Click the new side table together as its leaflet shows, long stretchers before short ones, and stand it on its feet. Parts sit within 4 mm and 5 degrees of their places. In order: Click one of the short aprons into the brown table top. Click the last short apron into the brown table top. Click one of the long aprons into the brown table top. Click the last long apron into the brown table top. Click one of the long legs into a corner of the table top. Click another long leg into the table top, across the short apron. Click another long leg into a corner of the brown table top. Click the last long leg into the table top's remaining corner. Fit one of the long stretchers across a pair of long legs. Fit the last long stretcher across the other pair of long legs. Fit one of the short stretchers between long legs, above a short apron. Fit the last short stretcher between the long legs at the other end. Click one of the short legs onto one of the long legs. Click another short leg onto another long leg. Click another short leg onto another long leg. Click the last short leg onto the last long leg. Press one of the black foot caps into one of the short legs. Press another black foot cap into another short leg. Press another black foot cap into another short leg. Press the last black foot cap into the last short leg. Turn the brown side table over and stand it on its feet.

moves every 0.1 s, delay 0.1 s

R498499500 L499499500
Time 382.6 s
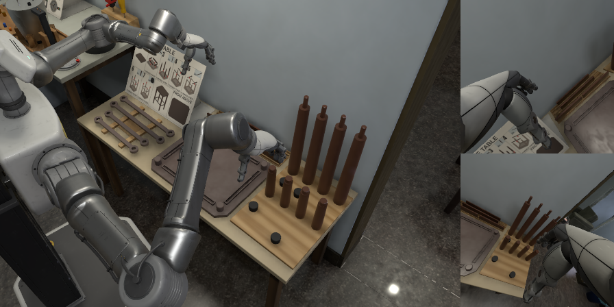C548 R515701422500600500578500562104t509490633i525612635m507613635r489613631e460682330 L468717555500600500422500438103t509510633i525388635m506387635r489387631e374696582

B499497502
B496488506
R499499499 B493475512
B490463518
B488453523
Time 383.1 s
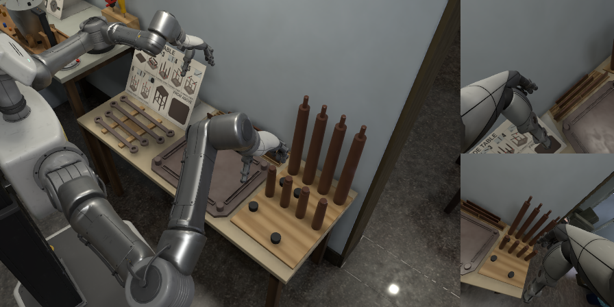C548 R517701420500600500577500564104t509490633i525612635m507613635r489613631e464682327 L467717552500600500423500436103t509510633i525388635m506387635r489387631e374696578

L500499498 B485446527
B484440530
B484437531
B484438531
B484441529
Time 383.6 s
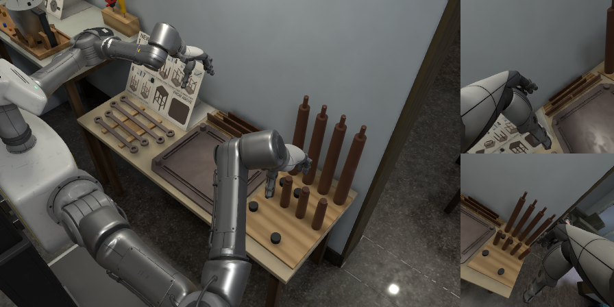C548 R532701409500600500570500572104t509490633i525612635m507613635r489613631e487682312 L469717535500600500430500428103t509510633i525388635m506387635r489387631e373696553

B485446526
B488454523
B490464518
B493476512
B497489506
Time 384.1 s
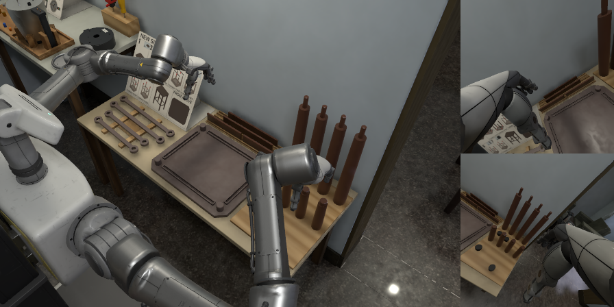C548 R545701401500600500564500577104t509490633i525612635m507613635r489613631e509682301 L471717522499600500437500423103t509510633i525388635m506387635r489387631e373696530

hold
hold
hold
hold
hold
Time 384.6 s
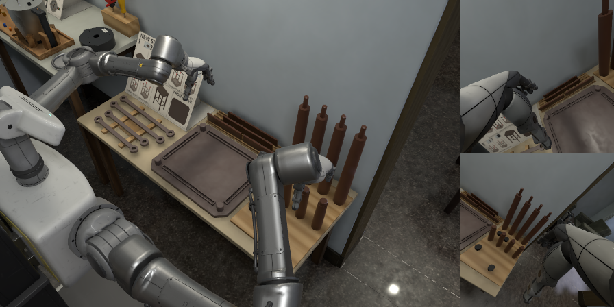C548 R545701402500600500563500578104t509490633i525612635m507613635r489613631e511682300 L470717521500600500437500422103t509510633i525388635m506387635r489387631e373696527

hold
hold
L499500501
L502506504500500499500
L506520512501501496500e500525498
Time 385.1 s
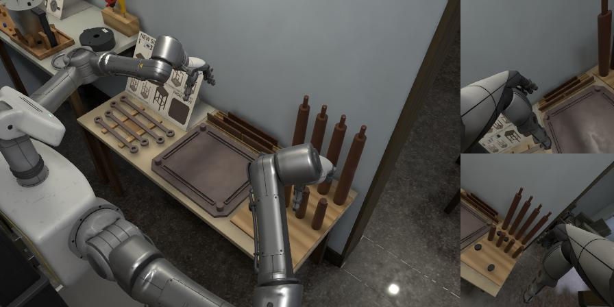C548 R545701401500600500563500578104t509490633i525612635m507613635r489613631e511682300 L471717522500600500437500422103t509510633i525388635m506387635r489387631e373696527

L509536521502501494500e497543496
L508550529504501493500e492555493
L505560532506501493500e487563489
L500564529508501494500e485564485
L495560524508501495500e484558483
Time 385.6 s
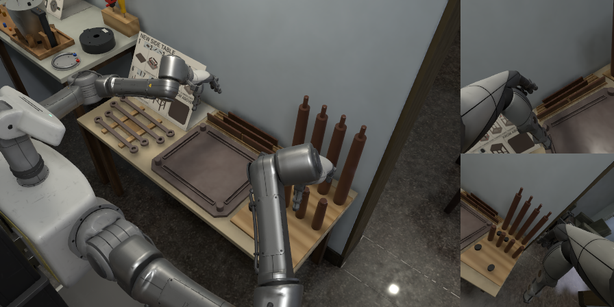C548 R545701401500600500563500578104t509490633i525612635m507613635r489613631e511682300 L475741535509599506436510424103t509510633i525388635m506387635r489387631e370718525

L493549518508501497500e485546484
L493532511506501498500e490530488
L496515504
hold
hold
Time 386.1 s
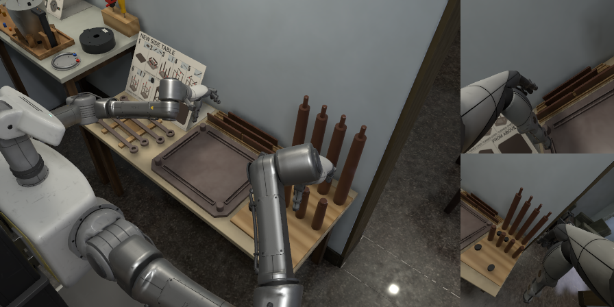C548 R545701401500600500563500578104t509490633i525612635m507613635r489613631e511682300 L474759542513598515435520427103t509510633i525388635m506387635r489387631e364737518

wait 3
L498498500
hold
L498498499
hold
L498499500
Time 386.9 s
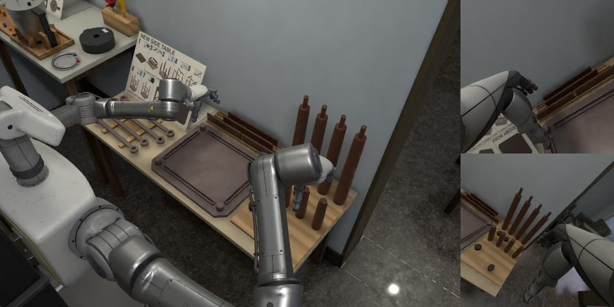C548 R545701401500600500563500578104t509490633i525612635m507613635r489613631e511682300 L473759542513598515435520426103t509510633i525388635m506387635r489387631e364737518

hold
R499499500
R500499501
R501500502501500501500e502502502
R502500504502500501500e504506504
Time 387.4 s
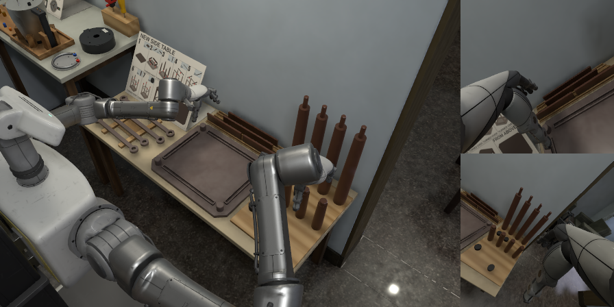C548 R545701402500600500563500578104t509490633i525612635m507613635r489613631e511682300 L473759542513598515435520426103t509510633i525388635m506387635r489387631e363737518

R504501506502500501500e506505508
R505501508502500502500e507505509
R505502511502499502500e509509511
R506502514503498502500e510508514
R506502517503498502500e511508516
